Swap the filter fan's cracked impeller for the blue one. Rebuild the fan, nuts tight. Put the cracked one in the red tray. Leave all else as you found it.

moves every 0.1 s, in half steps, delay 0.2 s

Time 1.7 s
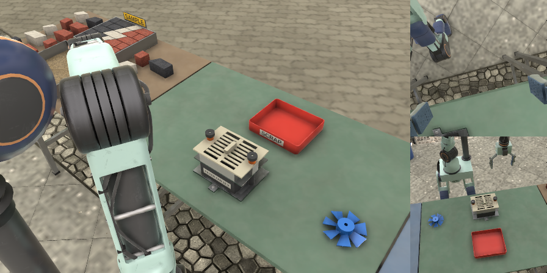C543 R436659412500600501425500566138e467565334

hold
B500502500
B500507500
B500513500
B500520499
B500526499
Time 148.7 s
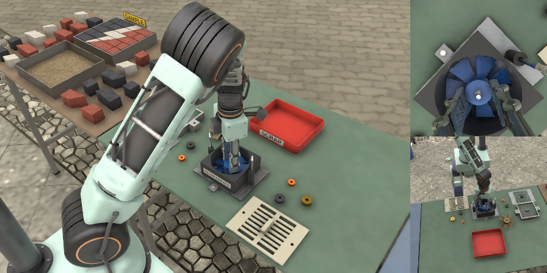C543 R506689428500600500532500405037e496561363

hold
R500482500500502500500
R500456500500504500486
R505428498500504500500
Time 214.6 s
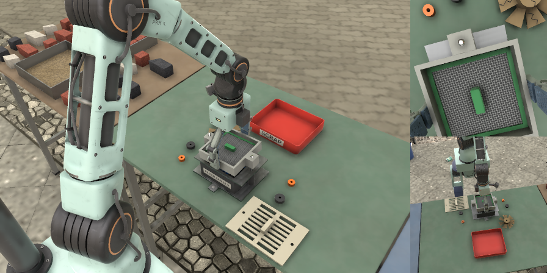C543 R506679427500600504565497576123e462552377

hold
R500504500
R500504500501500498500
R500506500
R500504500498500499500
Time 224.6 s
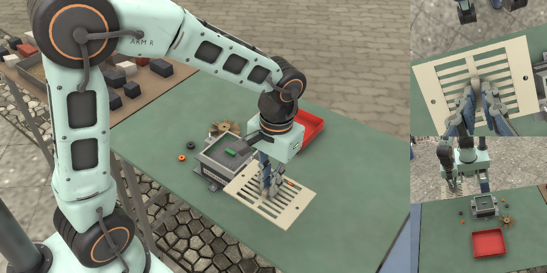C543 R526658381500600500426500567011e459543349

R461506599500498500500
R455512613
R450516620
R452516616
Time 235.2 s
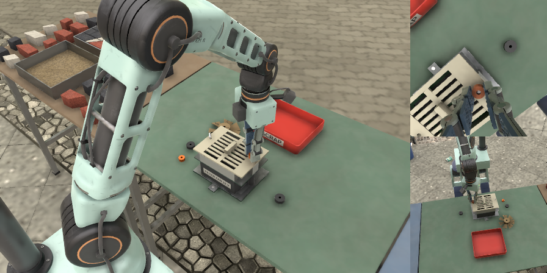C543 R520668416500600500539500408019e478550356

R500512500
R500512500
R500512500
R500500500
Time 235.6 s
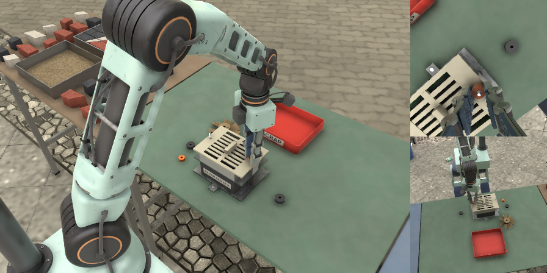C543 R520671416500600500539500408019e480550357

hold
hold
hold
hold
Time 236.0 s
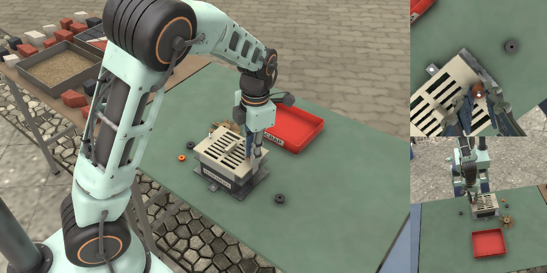C543 R520671416500600500539500408019e480550357

hold
R502502501
hold
R501504503
R499504502
R497504501
R496504498
R497504497
R502502496
R505500498499500502500
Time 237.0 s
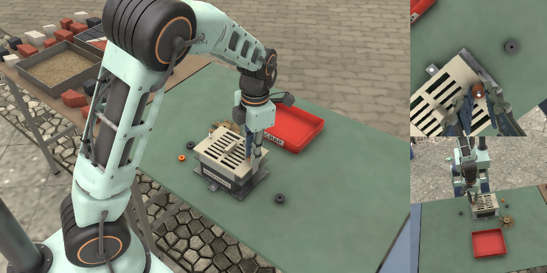C543 R520671416500600500539500408019e479550357

R504500500
R503500503
hold
hold
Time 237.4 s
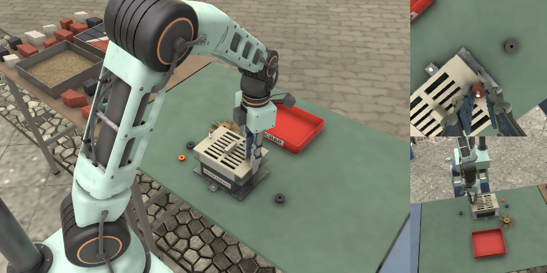C543 R520671415499600500539500408019e480551357

R500500500
hold
hold
R500502500
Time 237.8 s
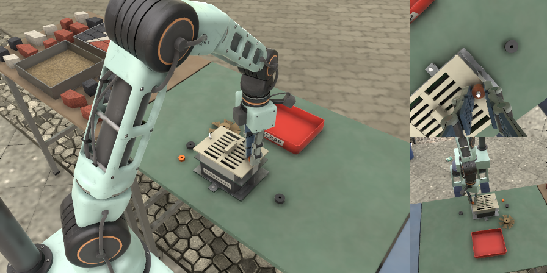C543 R520671416500600500539500408019e480551357

R500506500
R500510500
R500512500
R500510500
R500500500
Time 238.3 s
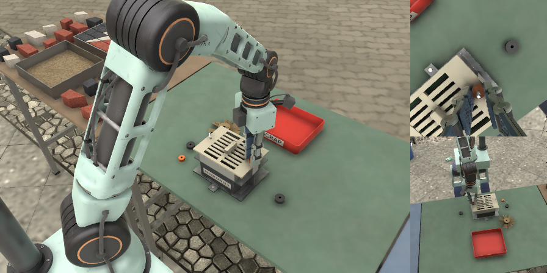C543 R520673416500600500539500408019e481551357

hold
hold
hold
hold
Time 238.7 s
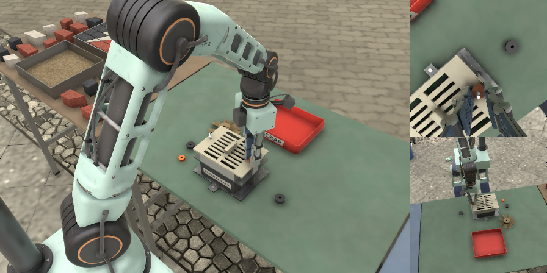C543 R520673415500600500539500408019e481551357

hold
R500500500500500500516
hold
hold
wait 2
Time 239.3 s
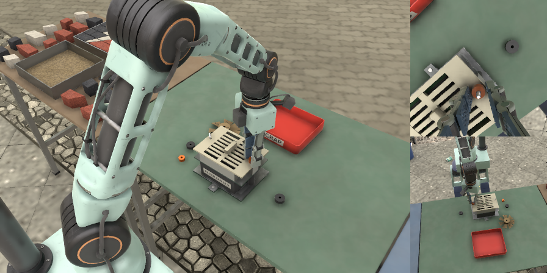C543 R520673415500600500539500408031e481551357

hold
R500488500500502500500
R500464500500504500500
R506446496500506500507
R513440490500508500500
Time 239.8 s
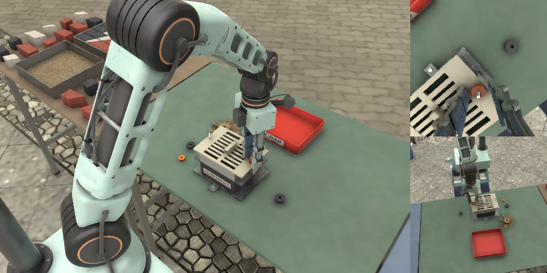C543 R520672415500600500538500408035e480551357

R523458481500508500500
R535486469500508500500
R541518463500508500500
R541540465499508502500
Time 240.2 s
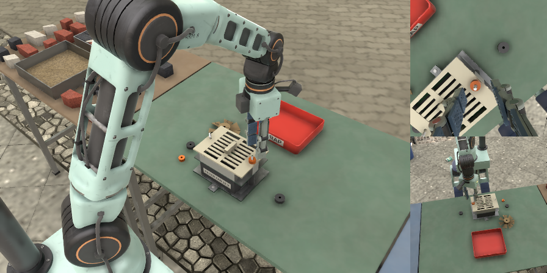C543 R523661413500600500533500406042e475548354

R536562470500508500500
R536584471500508500500
R531592472498508499500
R525584476498508499500
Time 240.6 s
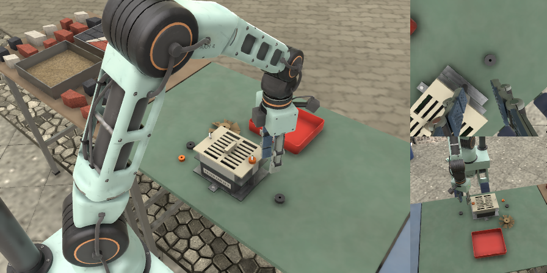C543 R531668406500600500527500404042e481550353

R518564483501508498500
R513546490501508498500
R507528494
R503512499501502498500
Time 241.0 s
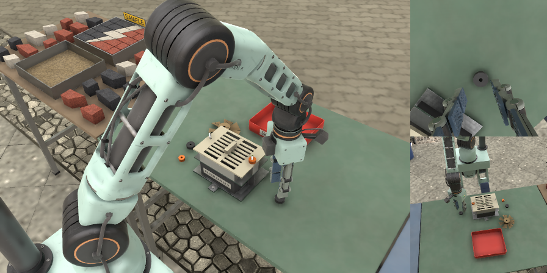C543 R537686401499600500522500402042e492557356

hold
hold
hold
R500514500
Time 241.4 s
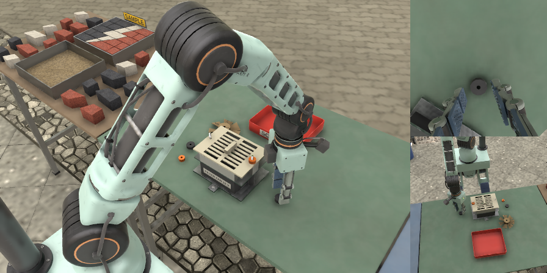C543 R538690400500600500519500402042e494558356

R500530500
R499534502
R497526501
R498512499
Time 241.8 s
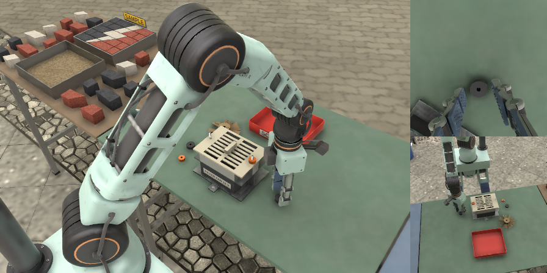C543 R538693400500600500519500402042e496559357

hold
hold
R500500500498500499475
hold
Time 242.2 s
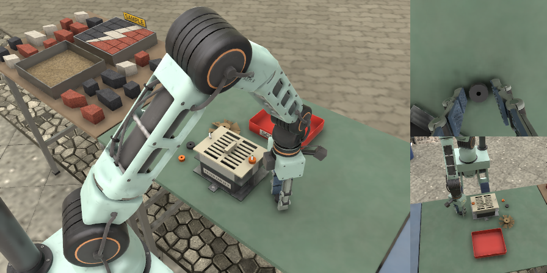C543 R538696400500600500519500402042e497561358

hold
hold
hold
hold
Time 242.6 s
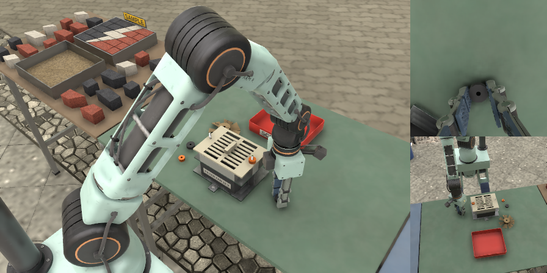C543 R538696401500600500519500402027e497561359

hold
hold
R499474502500486500500
R496446505502474501500
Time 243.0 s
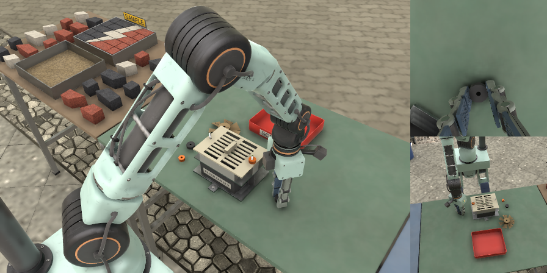C543 R538696400500600500519500402026e497561359

R487416510502468501500
R477398519499466502500
R466396529499464502500
R459410535499462502500
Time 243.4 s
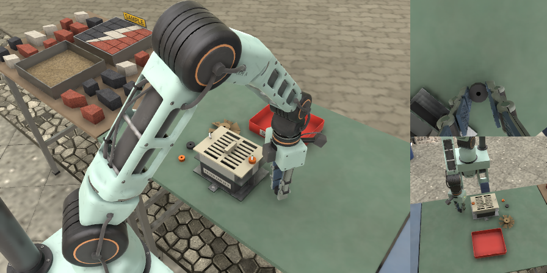C543 R537686401500600500534500406026e492556354

R456428538500462500500
R456448538500464500500
R457468536501468503500
R462486534501472503500
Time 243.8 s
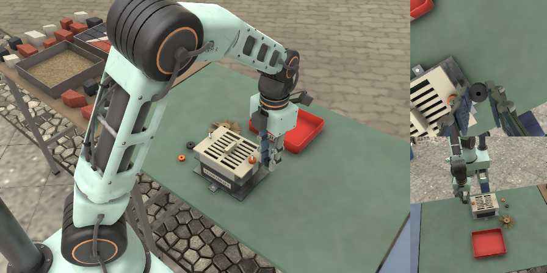C543 R528666408501600500559499419026e481550351

R476510522499484502500
R486524512500494500500
R496520505
hold
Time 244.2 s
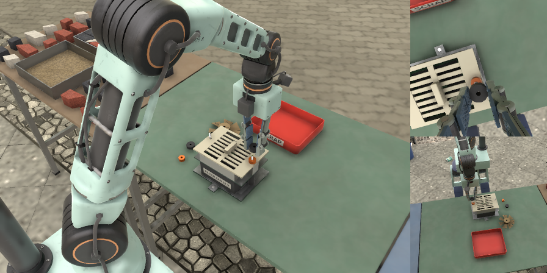C543 R521662415500600499574500432026e478549353

hold
hold
R500502500
R501506498
R501510498
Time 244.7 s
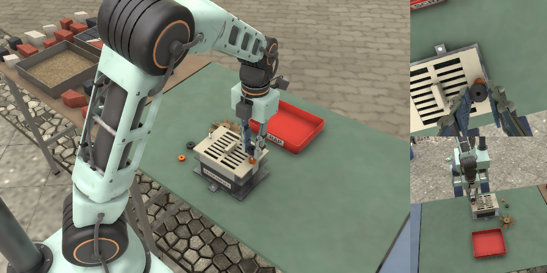C543 R520665416500600500574500433026e479549353

R500512500
R499512502
R500512500
R500512500
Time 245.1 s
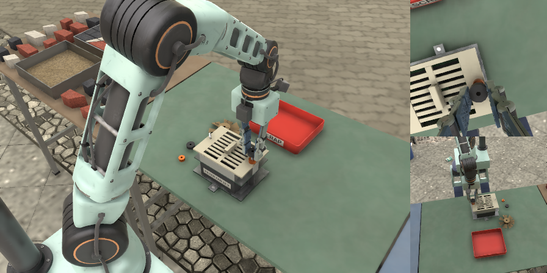C543 R520667415500600500574500433026e480550353

R500512500
R500508500
R500500500
hold
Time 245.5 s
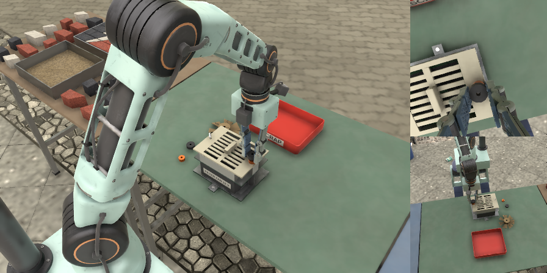C543 R520669415500600500574500433026e481550354

hold
hold
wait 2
R500502500499550502500
R500502500499600502500
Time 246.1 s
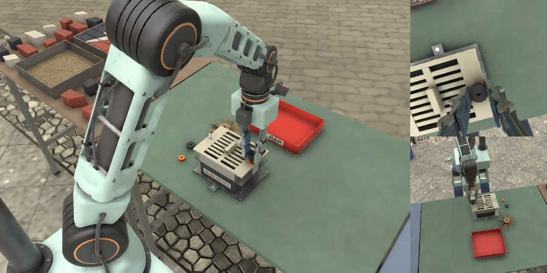C543 R520669415500600500574500433026e481550354

R500504500500618500500
R500502500498620499500
R500502500498620499500
R500502500498620499500
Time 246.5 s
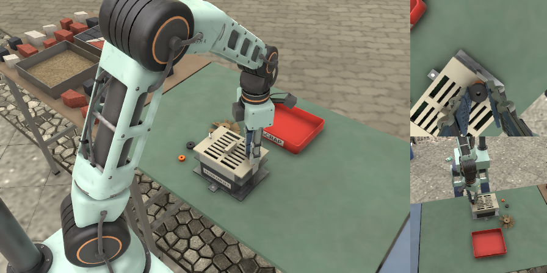C543 R520669415500600501514501401026e479550356

R500502500499620502500
R500502500499620502500
R500502500497620501500
R498502499497618501500
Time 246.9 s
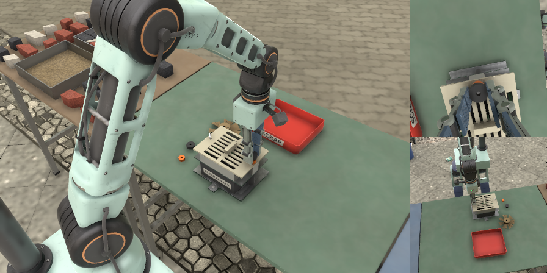C543 R520669416500600501430500428026e476549359

R498502499498620499500
R498502499500620500500
R498502499499620502500
R497502501499620502500
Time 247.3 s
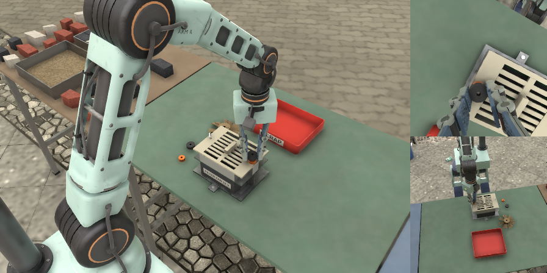C543 R520669416500600500400500509026e473549362

R497502501499620502500
R497502501500620500500
R497502501500620500500
R497502501499620502500
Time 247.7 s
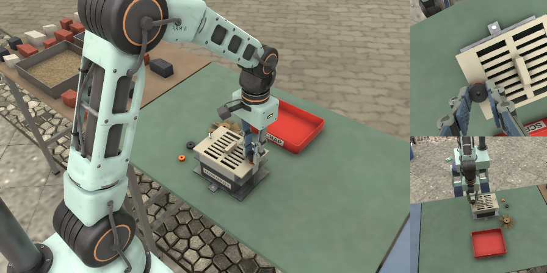C543 R520669415500600500445500583025e470549365

R497502501499620502500
R497502503500620500500
R498502504500620500500
R498502504500620500500
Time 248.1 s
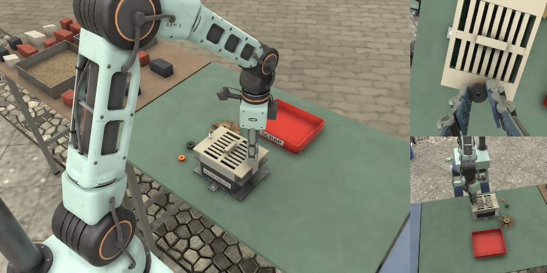C543 R520669415500600500531500595025e467549368

R498502504500620500500
R498502504500620500500
R498502504500620500500
R498502504500620500500
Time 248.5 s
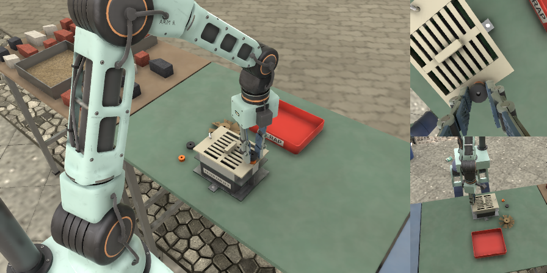C543 R520670415500600500594500535025e465549371

R498502504500620500500
R498500504500610500500
R498500504500570500500
hold
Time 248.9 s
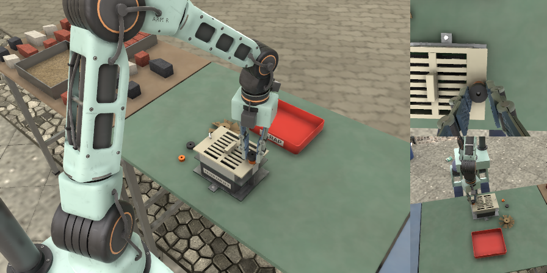C543 R520670415500600500586500449025e461550374

hold
hold
R501500503500500500510
hold
hold
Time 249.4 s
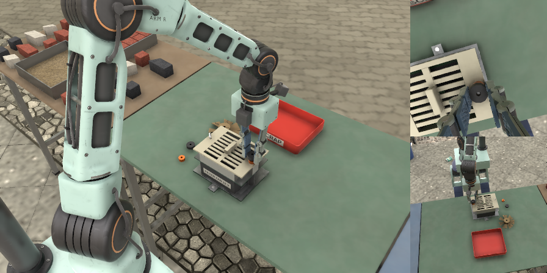C543 R520670415500600500574500432025e460551376

hold
R500500500500472500500
R500498500500424500500
R503498499500392500500
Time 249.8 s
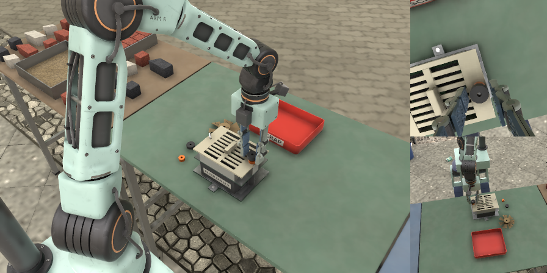C543 R520670415500600500573500432036e460551376

R503498499500382500500
R500500500500380500500
R500500500502380501500
R500500500502380501500
